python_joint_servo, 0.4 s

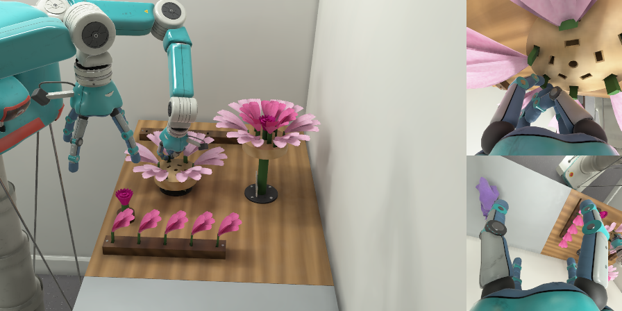R joints 105 44 -77 74 -71 100 143, 512 -153 447, 0 0 -100, 0 100 0, 126, tips 0 -73 123, 72 0 123, 0 72 123, -72 0 123. L joints 65 67 -97 105 86 -77 -163, 317 387 80, -35 22 -91, 74 -53 -41, 0, tips 0 -23 79, 9 0 122, 0 6 96, -8 0 123. Torso joints 549. Base. Camera 1065 -817 946, -35 78 -52, 90 43 4
right.servo_j([1.840, 0.772, -1.337, 1.286, -1.235, 1.738, 2.498])
right.gripper.move(0.126)
right.move_thumb(0.000, -0.073, 0.123)
right.move_index(0.072, 0.000, 0.123)
right.move_middle(0.000, 0.072, 0.123)
right.move_ring(-0.072, 0.000, 0.123)
left.servo_j([1.134, 1.166, -1.701, 1.838, 1.501, -1.348, -2.839])
left.gripper.move(0.000)
left.move_thumb(0.000, -0.023, 0.079)
left.move_index(0.009, 0.000, 0.122)
left.move_middle(0.000, 0.006, 0.096)
left.move_ring(-0.008, 0.000, 0.123)
torso.move(0.549)
base.move(0.000, 0.000, 0.000)

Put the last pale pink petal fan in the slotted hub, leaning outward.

right.servo_j([1.841, 0.771, -1.337, 1.284, -1.235, 1.738, 2.498])
left.servo_j([1.127, 1.159, -1.703, 1.829, 1.495, -1.341, -2.840])
left.move_thumb(0.000, -0.024, 0.085)
left.move_index(0.017, 0.000, 0.122)
left.move_middle(0.000, 0.013, 0.084)
left.move_ring(-0.016, 0.000, 0.122)
